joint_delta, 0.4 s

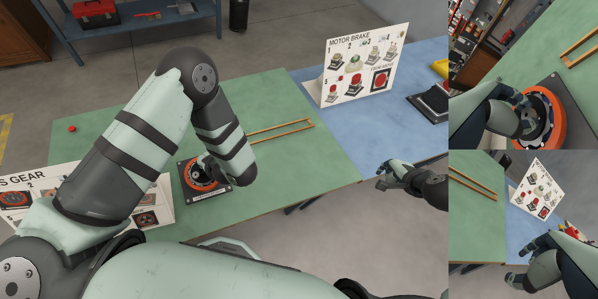R joints 148 31 -26 128 -10 24 -33, 421 -383 172, 1 0 -100, 98 -18 1, 20, tips 12 16 104, 13 62 105, 5 36 62, -8 34 55. L joints 111 -16 38 118 67 8 85, 389 117 83, -1 0 -100, -65 -76 0, 17, tips 12 -25 104, 20 -53 105, 5 -56 105, -8 -36 47. Torso joints 801. Base. Head 12 60. Camera 119 11 717, 49 10 -87, 21 -98 0

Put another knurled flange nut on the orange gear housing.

R500500500500500500500501t500500500i500499500m500500500r500500500 L494497496496499503501485t500491498i499502499m501507497r500500500 B500500500 E500500
